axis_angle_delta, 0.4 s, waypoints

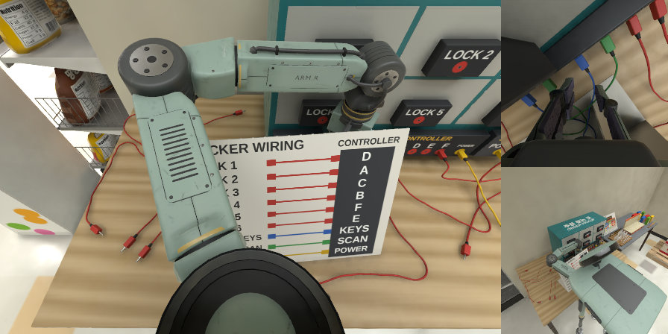R 616 -224 97, 4 -2 -100, -57 -82 -1, 36. Base. Head 0 53. Camera 230 0 562, 60 0 -80, 0 -100 0

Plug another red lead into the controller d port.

position: -1.0 15.2 2.2; rotation: -0.04 0.02 -1.00 23.4
